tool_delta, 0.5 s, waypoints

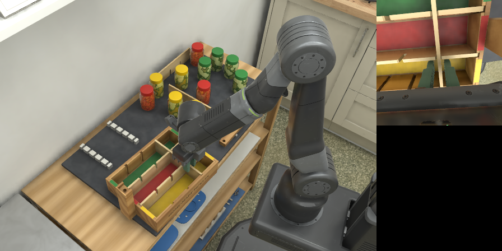R 31 975 659, 0 100 0, 65 0 76, 18. Base. Camera 1056, 2 77 64, 100 -3 0

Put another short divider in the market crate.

R518531393500500499518 B500500500
